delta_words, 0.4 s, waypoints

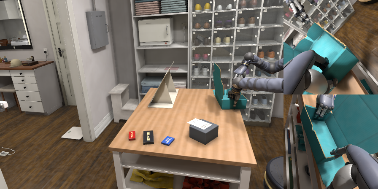R 752 580 1634, -4 100 1, -84 -3 -54, 96, tips 15 -12 123, 24 106 124, 6 106 125, -10 40 66, -21 39 60. L 609 645 1372, -9 99 3, -34 0 -94, 4, tips 16 -36 124, 23 -57 124, 6 -54 123, -10 -43 55, -22 -41 51. Base. Camera 1523, -3 36 93, 100 7 0

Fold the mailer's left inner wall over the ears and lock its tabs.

R left 14 down 14 near 53 cw 10 tipright 2t501499500i500500500m500501500r500500500l500500500 L down 3 near 1 tipaway 0 close 4t499475489i498513494m499509496r500500501l500500500 B500500500
